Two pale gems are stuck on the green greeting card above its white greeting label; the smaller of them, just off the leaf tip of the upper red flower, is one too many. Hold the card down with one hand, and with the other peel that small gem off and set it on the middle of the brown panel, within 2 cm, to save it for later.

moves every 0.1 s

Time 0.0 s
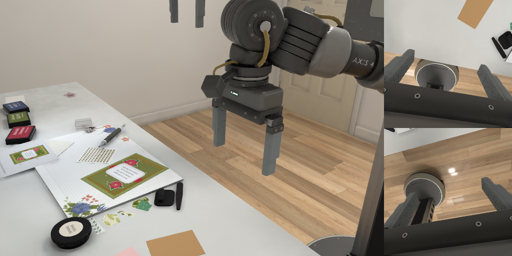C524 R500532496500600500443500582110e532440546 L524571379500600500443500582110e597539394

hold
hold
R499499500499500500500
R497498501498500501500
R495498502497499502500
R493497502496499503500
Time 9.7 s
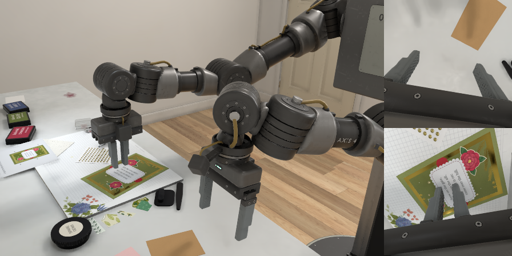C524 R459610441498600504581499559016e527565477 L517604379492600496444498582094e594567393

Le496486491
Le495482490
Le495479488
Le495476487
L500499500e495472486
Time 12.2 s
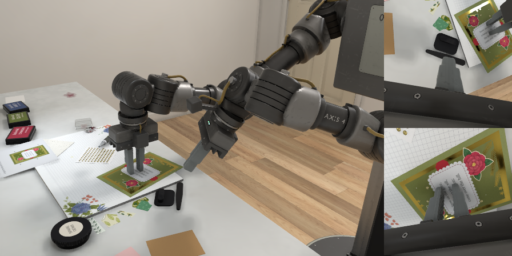C524 R468616443497600503581501559016e534580479 L501599419444583503493491599000e595569395

R506503502 L495500521499512507500
L495500521499513507500
R502500501 L495501520499513506500
R501497500500500500497 L495501520499513506500
R500492497500500500500 L495501520499513506500
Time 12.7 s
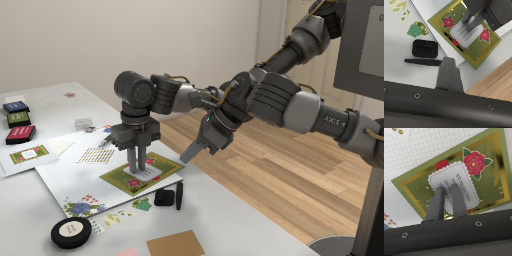C524 R469616444497600503581500559013e535581480 L498599429437576515515494599000e596572394

R499487492500500500496 L496501519499513506500
R498483485 L496501518499513506500
R497480479 L496502518498513506500
R496478476 L495501516499511505500
R496478474 L496501513499510504500
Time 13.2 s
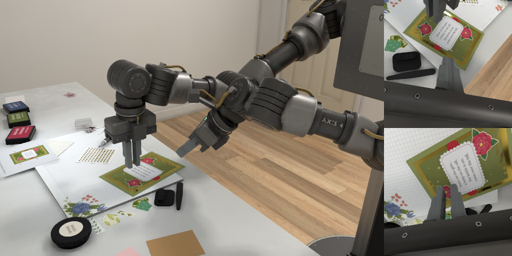C524 R467607435497600503581500559010e532573474 L496600438435571526536498593000e596572394

R497482478 L498501509499507503500
R498488484 L499501506499505502500
R499494492
hold
R500499499 L500500501
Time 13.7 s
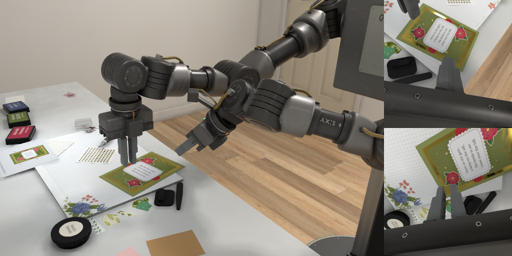C524 R467602429497600503581500559010e531564470 L495600440435570530542500591000e596571394

hold
hold
Le499496496
Le498492492
Le497487488
Le496485488
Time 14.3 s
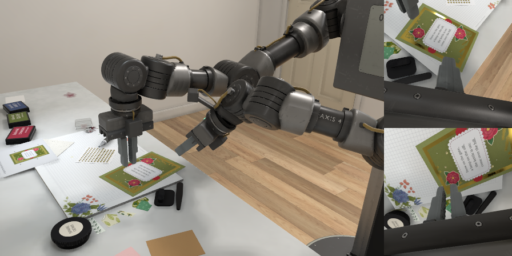C524 R467602429497600503580500559010e531564470 L495600440435570530541500591000e595569391

L499500500e496483488
R498501503 L489510503e492481501
R494504507 L476522506e488482521
R490512513 L475531507e491491530
R486521518 L484535505e495500527
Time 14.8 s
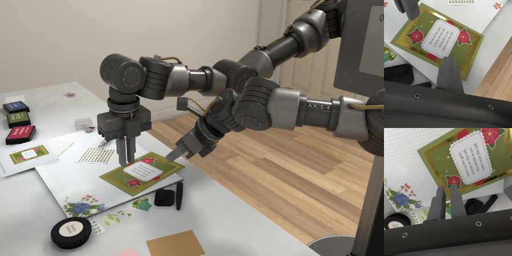C524 R465604431497600503581500559010e530564472 L488607442435570530542500591000e591561396

R488525515 L493529501
R494524508 L498518500
R498518503 L500509500
R499512502 L501507500
R499506500
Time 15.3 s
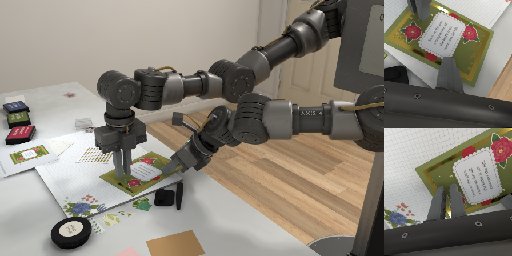C524 R462614436497600503580500559010e529566475 L486615442434569530542500591000e591562400

L501508500
hold
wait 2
R499501500
hold
R498502500
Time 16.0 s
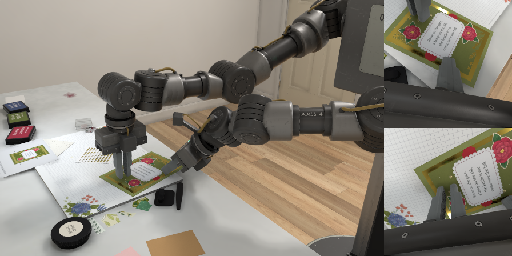C524 R462615436497600503580500559010e529566475 L486615442434568530542500591000e591563400

hold
hold
hold
R499504500
R499507501
R499508501
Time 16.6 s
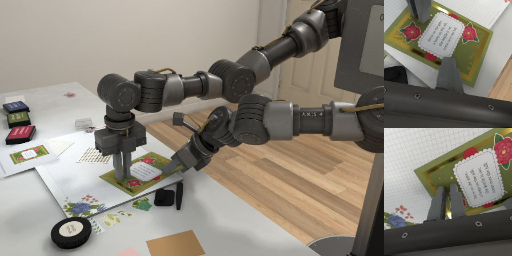C524 R461616436497600503580500559010e528566475 L486615442434568530542500591000e591563400

R499507500
R499507500
R499511500
R499514500
R499517500
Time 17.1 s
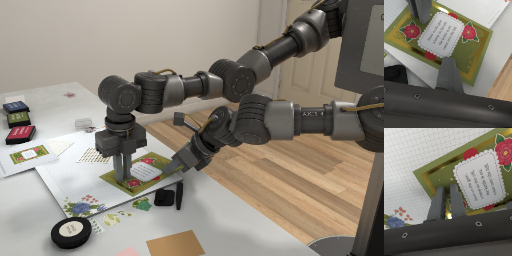C524 R461617436497600503581501559010e528565475 L487615442434569530542501591000e591563400

R499518500501500499500
hold
hold
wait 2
R500518500501500499496
hold
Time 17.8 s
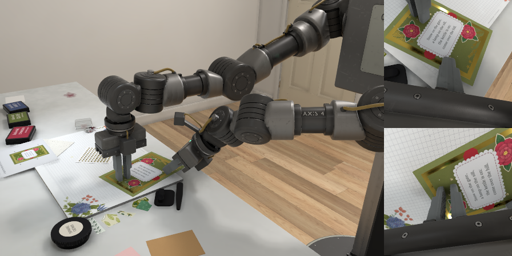C524 R461617436497600503581501559010e528564475 L487615443434569530542501591000e591563400

hold
hold
hold
R498518500501497499500
R498518500501494499500
